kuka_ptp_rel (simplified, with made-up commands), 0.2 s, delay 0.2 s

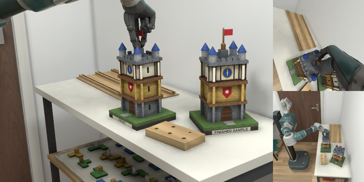R joints 125 59 -117 108 97 -53 13, 548 -178 235, 1 -5 -100, 83 56 -2, 18, tips 15 32 124, 24 62 125, 7 68 125, -10 42 58, -22 41 52. Torso joints 617. Base. Camera -111 -1160 438, 53 80 -28, 83 -56 -4

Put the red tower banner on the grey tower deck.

PTP_REL {A1 2.12, A2 -0.75, A3 1.46, A4 -1.69, A5 2.87, A6 -2.97, A7 -1.22}
GRIP(28.3)
SET_index({index_x 0.3, index_y -1.2, index_z 0.6})
SET_middle({middle_x 0.0, middle_y -0.9, middle_z 0.0})
SET_little({little_x -0.1, little_y -0.6, little_z 1.5})
